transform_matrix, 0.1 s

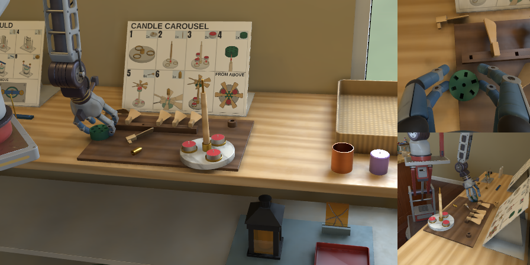R 522 327 38, 38 34 -86, 67 -75 0, 52, tips 18 -34 147, 18 34 146, -18 36 147, -18 -36 147. Base. Camera 59 -1078 731, 44 77 -45, 85 -52 -7
matrix: 0.644 0.666 0.376 0.522 0.576 -0.746 0.336 0.327 0.504 0.000 -0.864 0.038; gripper: 0.052; thumb: 0.018 -0.034 0.147; index: 0.018 0.034 0.146; middle: -0.018 0.036 0.147; ring: -0.018 -0.036 0.147
base: 0.000 0.000 0.000

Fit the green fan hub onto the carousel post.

gripper: 0.053; thumb: 0.018 -0.035 0.147; index: 0.018 0.034 0.147; middle: -0.018 0.034 0.147; ring: -0.018 -0.034 0.147
